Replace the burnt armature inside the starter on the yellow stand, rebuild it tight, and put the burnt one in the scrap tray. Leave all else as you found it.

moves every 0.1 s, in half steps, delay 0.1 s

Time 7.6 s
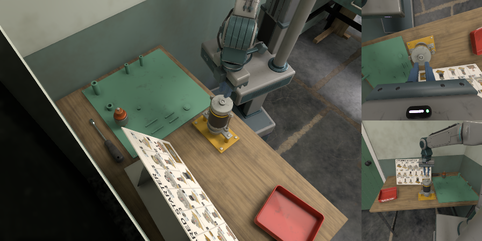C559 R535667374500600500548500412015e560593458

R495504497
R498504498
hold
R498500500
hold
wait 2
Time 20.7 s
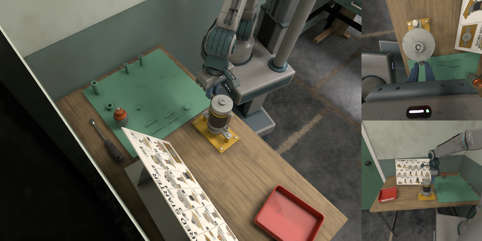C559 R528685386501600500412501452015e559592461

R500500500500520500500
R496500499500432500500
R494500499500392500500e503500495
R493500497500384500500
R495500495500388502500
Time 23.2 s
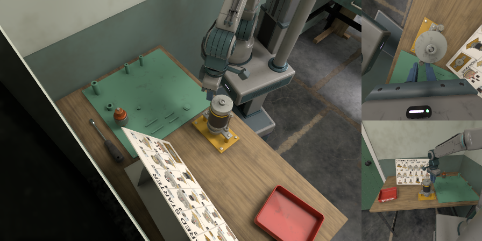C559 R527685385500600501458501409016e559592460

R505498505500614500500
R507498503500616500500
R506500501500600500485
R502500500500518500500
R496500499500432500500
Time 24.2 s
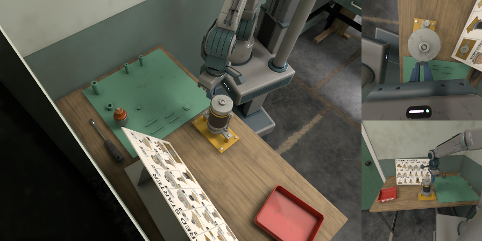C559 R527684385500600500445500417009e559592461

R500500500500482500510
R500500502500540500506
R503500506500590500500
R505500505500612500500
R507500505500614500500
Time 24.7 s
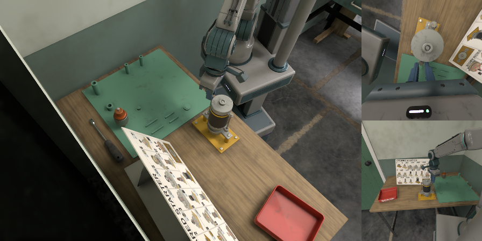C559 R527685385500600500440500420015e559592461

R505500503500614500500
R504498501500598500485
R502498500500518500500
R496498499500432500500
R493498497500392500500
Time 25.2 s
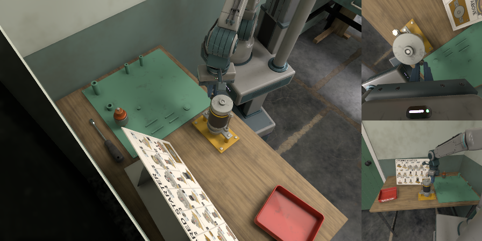C559 R528685386500600501401500484009e560592461

R495498497500386500500
R495498495500388500500
R497500494500398500500
R497500496500436500500
R500500500500482498510
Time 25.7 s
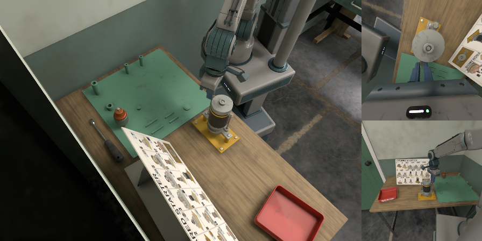C559 R527685385500600500461500408009e559592460

R502500502500540498505
R503498506500590500500
R505500505500612500500
R505500505500614500500
R505500503500614500500
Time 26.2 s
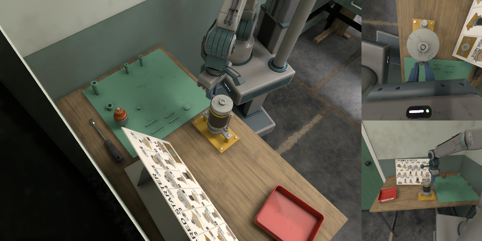C559 R528684386500600500425500434014e559592461

R506500501500600500486
R502500500500518500500
R496500501500432500500e506500497
R494500499500392500500
R493500497500384500500
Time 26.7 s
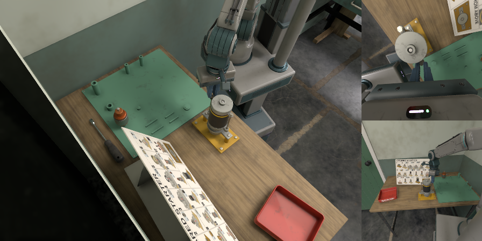C559 R528684386500600500406500467009e560592461

R495500495500384500500
R497500494500394500500
R497500496500434500500
hold
hold
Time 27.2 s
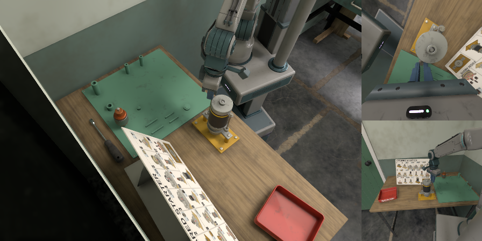C559 R527684385500600500471500404009e559592460

hold
R501500504500548500510
R503500506500596500505
R505500505500614500500
R505498503500614500500
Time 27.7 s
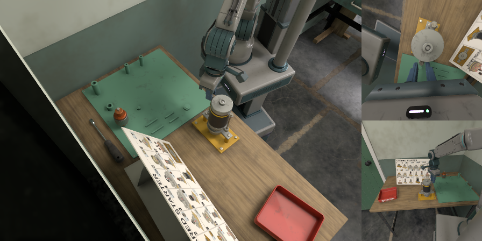C559 R527685385501600500440500420019e560592460

R505498503500614500500
R507500503500598500481
R502500500500518500500
R496500499500432500500
R494500499500392500500
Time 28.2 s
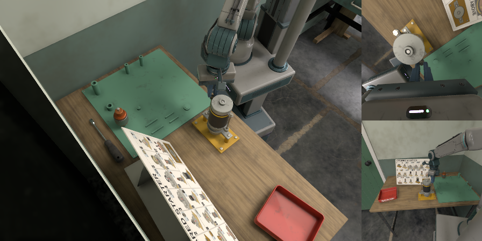C559 R528684386500600500401500484009e560592461

R493500497500386500500
R495500497500388500500
R497500494500398502500
R497500496500436500500
R500500500500482500510
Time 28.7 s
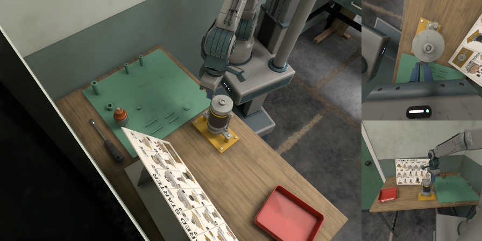C559 R527684385500600500461500408009e559592460

R500500502500540500505
R503500506500590500500
R505500505500612500500
R505500505500614500500
R505500503500614500500
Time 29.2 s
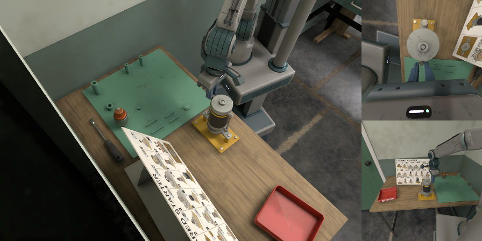C559 R528684386500600500425501434014e560592461

R506500501500600500486
R502498500500518500500
R496498499498432500500
R493498497498392500500
R495498497500386500500
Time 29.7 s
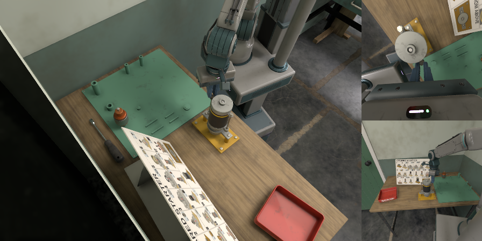C559 R528684386501600500406501467009e560592461

R495498495500388502500
R497498494500398500500
R499500496500436500500
R500500500500482500510
R502498502500540500506
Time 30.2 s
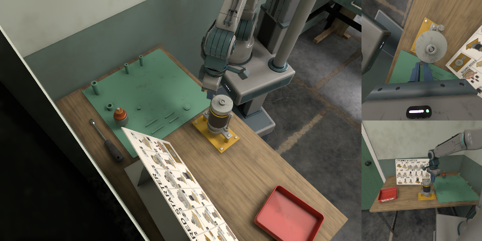C559 R527684385500600500469500405009e559592460

R503498506500590500500
R505500505500612500500
R505502505498614500500
R505500503498614500500
R507498503500598500485
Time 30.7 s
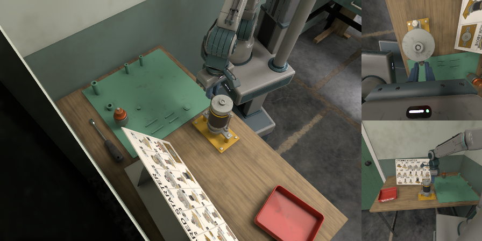C559 R528684386500600500412500452015e560592461

R502500500500518500500
R496500499500432500500
R494500499500392500500
R493500497500386500500
R495500497500388500500
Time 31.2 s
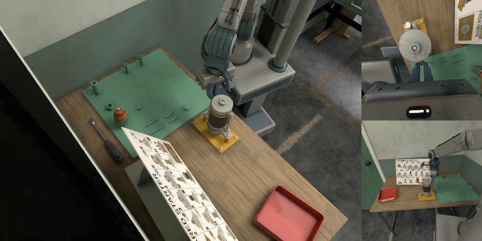C559 R528684386500600500415500447009e560592461

R497500494500398500500
R497500496500436500500
R500500500500482500510
R500500502500540500505
R503500506500590500500
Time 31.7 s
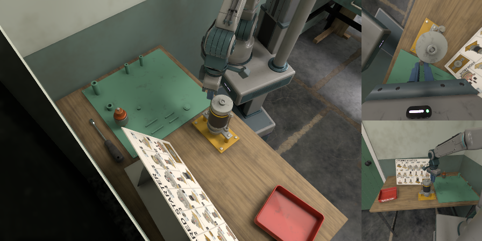C559 R527684385500600500469500405019e559592460

R505500505500612500500
R505500505500614500500
R507500503500614500500
R506498501500598500486
R500498500500518500500
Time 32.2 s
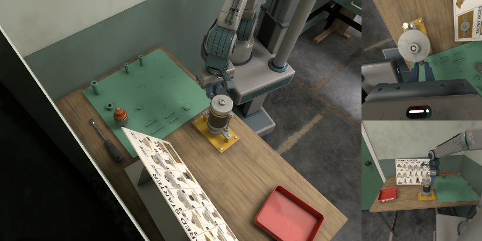C559 R528684386500600500404500472014e560592461

R496498501500432500500
R494498499500392500500e503500493
R493498497500386500500
R495498497500388500500
R497498496500400500500
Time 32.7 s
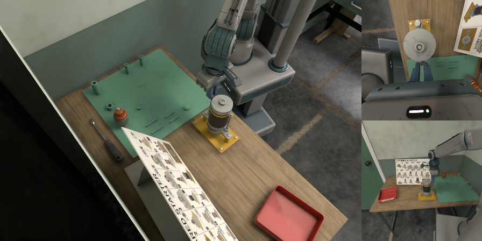C559 R527684386500600500429500430009e560592461

R497498496500436500500
R500498500500480500510
R500498502500540500505
R503500506500590500500
R505502505500612500500
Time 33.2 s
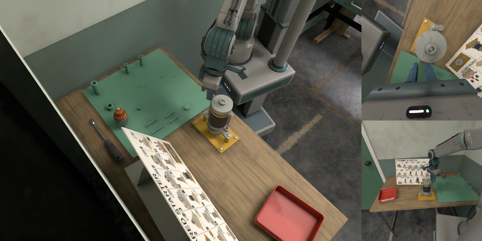C559 R527684385500600500458500409014e560592460

R505500505500614500500
R505498503500614500500
R506500501500598500486
R502500500500518500500
R496500499500432500500
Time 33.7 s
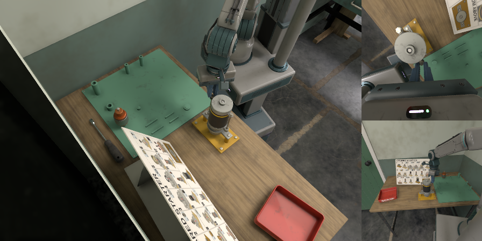C559 R528684386500600500401500489009e560592461

R494500499500392500500
R493500497500386500500
R495500495500386500500
R497500494500394500500
R497500496500434500500
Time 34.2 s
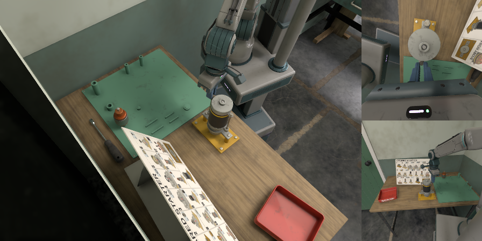C559 R527684385500600500445500416009e559592460

R500500500500476500500
R500500500
hold
R500500500500508500510
R501500504500548500505
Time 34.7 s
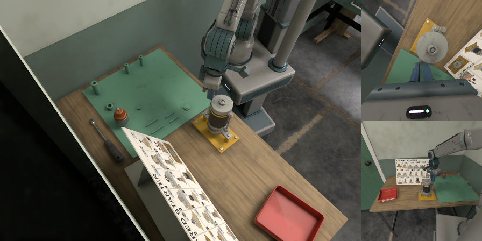C559 R527684385500600500472500404009e559592460

R503500506500592500500
R505500505500612500500
R505500503500614500500
R505500503500614500500
R507498503500600500486
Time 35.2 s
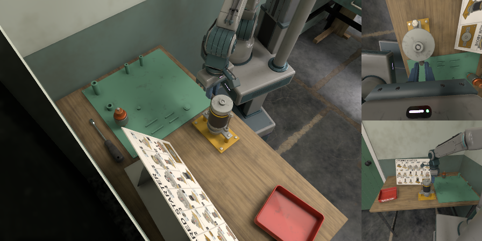C559 R528684386500600500412500452014e560592461

R502498500500518500500
R496498499500432500500
R493498497500392500500
R495498497500386500500
R495498495500388500500
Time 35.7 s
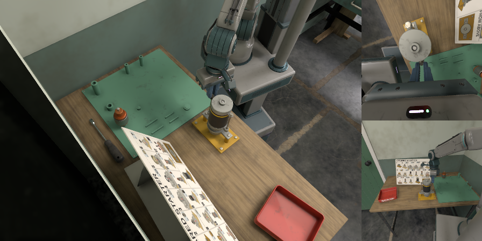C559 R528684386500600500415500447009e560592461

R497498494500398500500
R497498496500436500500
R500500500498482500510
R500498502498540500505
R503498506500590500500
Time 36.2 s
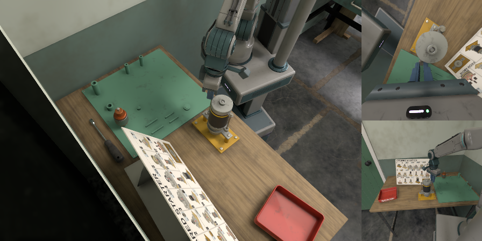C559 R527684385500600500469500405009e559592460

R505500505500612500500
R505502505500614500500
R507500503500614498500
R506500501500598500486
R500500502500518500500
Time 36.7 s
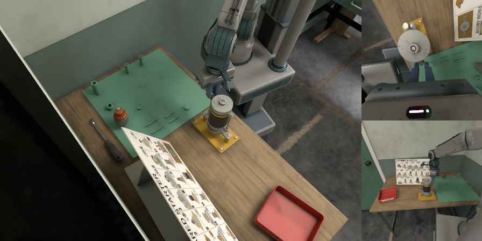C559 R528684386500600500404500472014e560592461

R496500501500432500500
R494500499500392500500
R493500497500386500500
R495500497500388500500
R495500497500398500500
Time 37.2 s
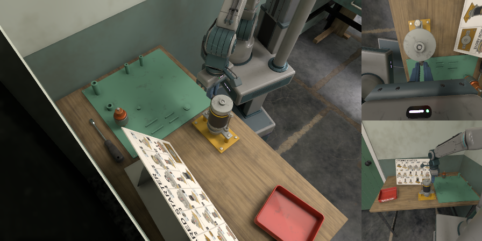C559 R527684385500600500429500430009e559592461

R498500498500436500500
R498500500500482502510
R500500502500540502505
R503500506500590500500
R505500505500612498500
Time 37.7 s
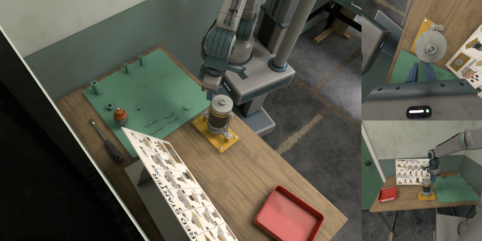C559 R527684385500600500458500409014e559592460

R505498505500614500500
R507498503500614500500
R506500501500600500486
R500500500500518500500
R496500499500432500500
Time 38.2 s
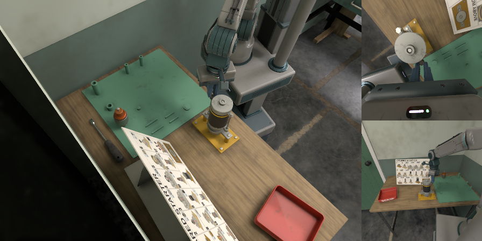C559 R528684386500600500401500489009e560592461

R494500499500392500500e503502495
R493500497500386500500
R495500497500388500500
R497500494500398500500
R497500496500434500500
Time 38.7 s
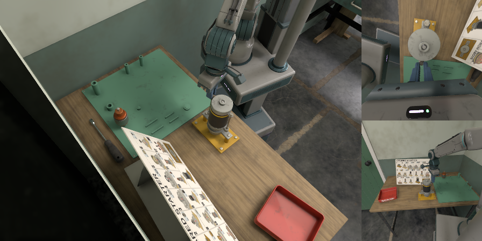C559 R527684385500600500444500417009e560592460

R500500500500482500510
R500500502500542500505
R503500506500590500500
R505500505500610500500
R505500505500614500500
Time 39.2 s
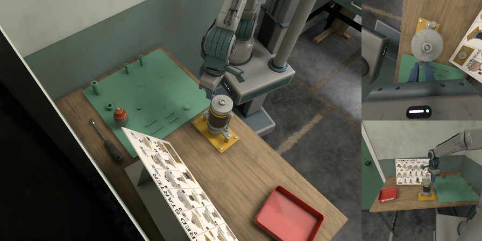C559 R527684385500600500440501420014e560592460

R505500503500614500500
R506500501500598500486
R502498500500518500500
R496498499498432502500
R493498497498392500500
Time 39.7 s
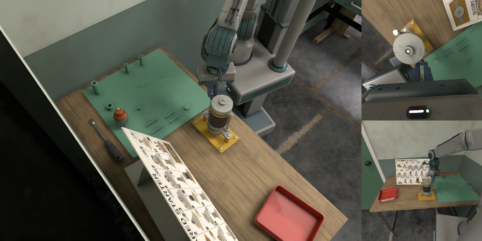C559 R528684386501600500401501484009e560592461

R495498497500386500500
R495498495500390500500
R497498494500398500500
R499500496500434500500
R500500500500482500510
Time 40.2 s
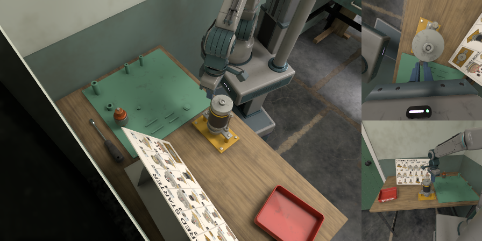C559 R527684385500600500461500408009e559592460

R502500502500542500505
R503500506500590500500
R505500505500610500500
R505498505500614500500
R505498503500616500500
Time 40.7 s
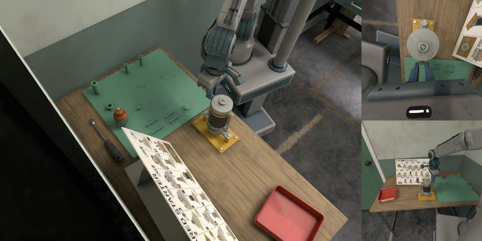C559 R528684386500600500425500434014e560592461

R504500501500600500486
R502500500500518500500
R496500499500432500500
R493500497500392500500
R495500497500384500500
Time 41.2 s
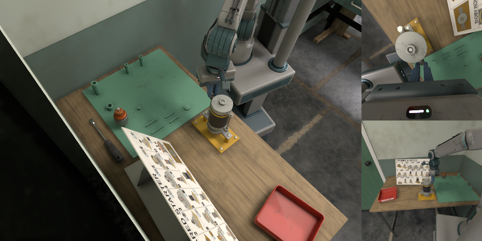C559 R528684386500600500406501467009e560592461

R495500495500384500500
R497500494500394500500
R497500496500434500500
hold
R500500500
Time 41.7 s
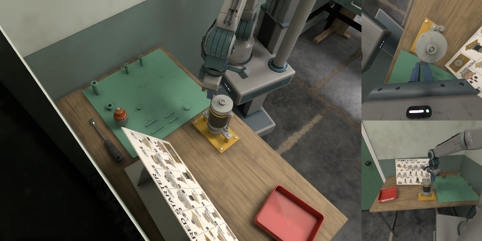C559 R527684385500600501471501404009e559592460

hold
R500500500500508500510
R503500504498548500505
R503500506498592500500
R505500505500610500500
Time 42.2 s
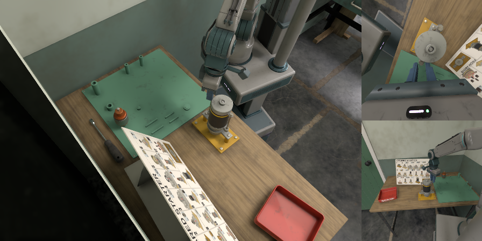C559 R527684385500600500458500409017e559592461

R505500503500614500500
R505500503500614500500
R507498503500598500486
R502500500500518500500
R496500499500432500500
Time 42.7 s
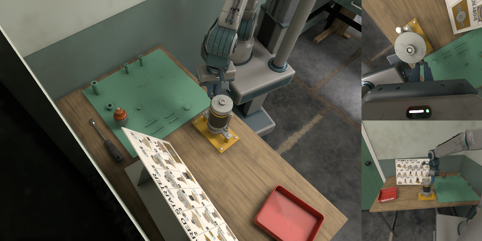C559 R528684386500600500401500488009e560592462

R493500497500392500500
R495500497500386500500
R495500495500388500500
R497500494500398500500e503500492
R499500496500436500500
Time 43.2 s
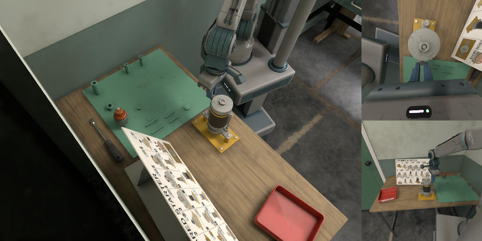C559 R527684385500600500445500417009e559592461

R500500500500482500510
R502500502500540500505
R503500506500590500500
R503500506500612500500
R505500505500614500500
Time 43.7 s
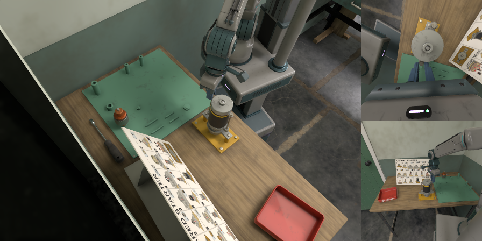C559 R527684385500600500441500420014e560592460

R507500503500614500500
R504498501498600500486
R500498500498518500500
R496498499500432500500
R494498499500392500500
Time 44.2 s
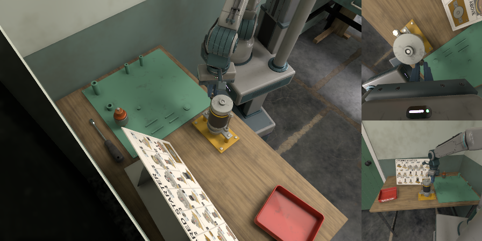C559 R528684386500600500401500485009e561592461

R495498497500386500500
R495498497500388500500
R497498494500398500500
R497498496500434500500
R500498500500482500510
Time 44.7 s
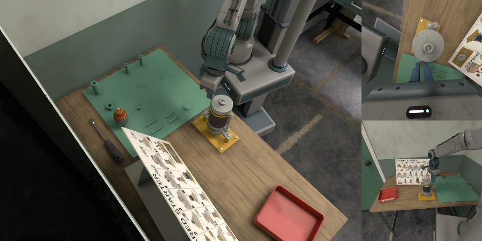C559 R527684385500600500461500408009e559592460

R500498502500542500506
R503498506500590500500
R505500505500610500500
R505500505500614500500
R507500503500616500500
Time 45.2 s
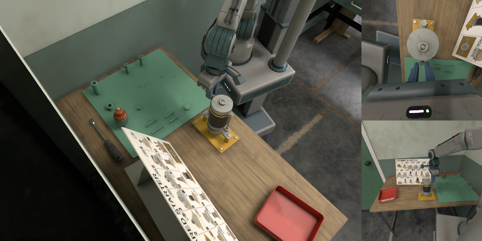C559 R527684386500600500425500434015e560592461

R504500501500600500485
R500500500500518500500
R496500499500432500500
R494500499500392500500
R493500497500384500500
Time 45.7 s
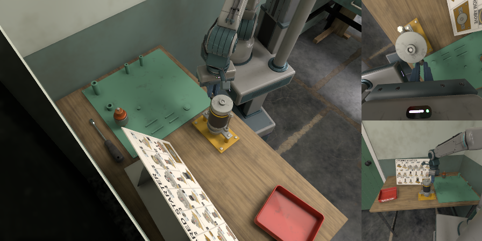C559 R528684386500600500406500467009e560592461

R495500495500384500500
R497500494500394500500
R497500496500434500500
R500500500500484500510
R500500502500536500506
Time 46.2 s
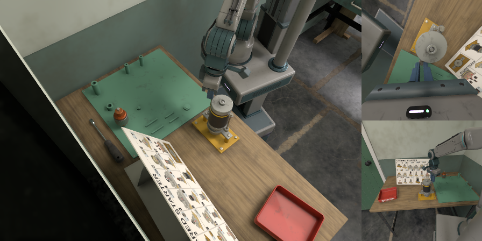C559 R527684385500600500471500404009e559592460

R503500504500574500500
R503500506500590500500
R503500506500592500500
R505500503500592500500
R506500501500586500500
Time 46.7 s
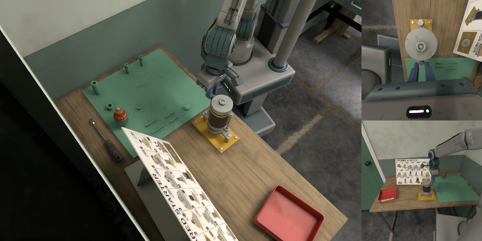C559 R527684386500600500421500439015e560592461

R502500502500554500500
R500500502500518500485
hold
hold
hold
